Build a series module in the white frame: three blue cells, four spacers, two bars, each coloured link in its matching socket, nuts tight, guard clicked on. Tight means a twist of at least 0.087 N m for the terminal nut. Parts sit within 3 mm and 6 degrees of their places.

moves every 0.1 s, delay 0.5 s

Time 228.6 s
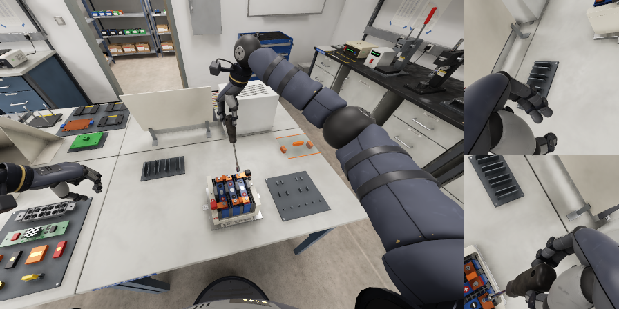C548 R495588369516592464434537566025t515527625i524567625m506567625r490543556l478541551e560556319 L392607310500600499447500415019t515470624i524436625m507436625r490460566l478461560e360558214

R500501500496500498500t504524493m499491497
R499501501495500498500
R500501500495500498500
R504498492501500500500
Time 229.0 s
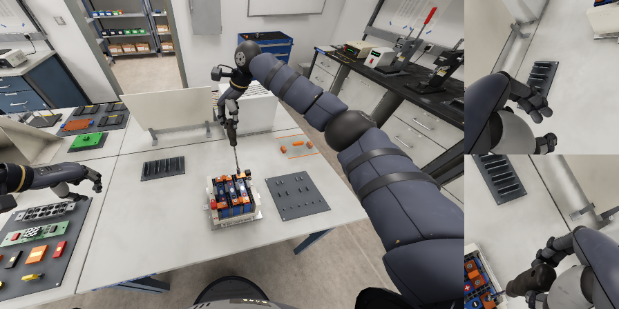C548 R496590368517592464434537565025t515527625i524567625m506567625r490543556l478541551e561558319 L392607310500600499447500415019t515470624i524436625m507436625r490460566l478461560e360558214

R508494484508500503500
R513492476513500506500
R515491470516500507500
R515493467518500508500
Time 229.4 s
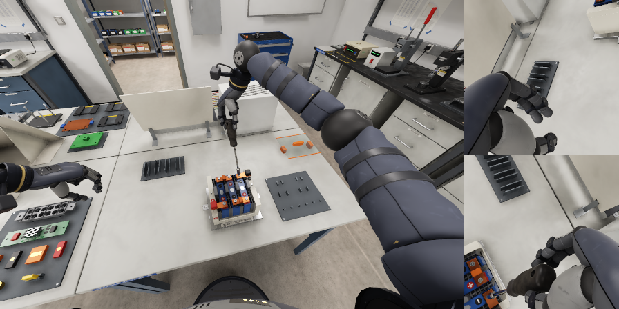C548 R496591368518590460435541563025t515526625i524567625m506566625r490543556l478541551e558557319 L392607310500600499447500415019t515470624i524436625m507436625r490460566l478461560e360558214

R514496467518500509500e551511479
R511499472515500507500t502524492e539509481
R507500480511499505500
R503501490506499503500
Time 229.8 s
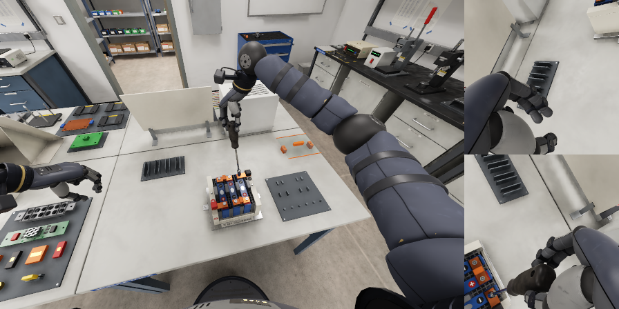C548 R498589362515594470433532567025t516526625i524567625m506566625r490543556l478541551e570560317 L392607310500600499447500415019t515470624i524436625m507436625r490460566l478461560e360558214

hold
R500501500
R499500500
hold
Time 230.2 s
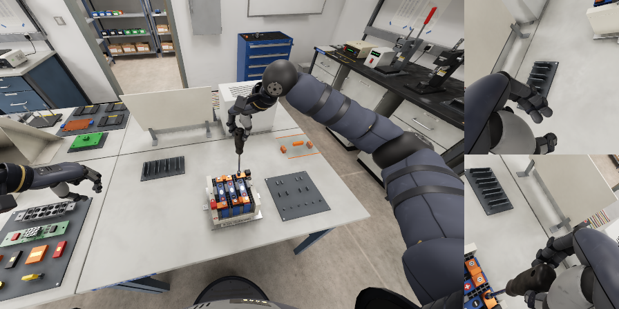C548 R504587350503600496431505573025t516526625i524567625m506566625r490543556l478541551e590566309 L392607310500600499447500415019t515470624i524436625m507436625r490460566l478461560e359558214

hold
R501500499500522500500
R501500499500544500500
R499499499500552500500
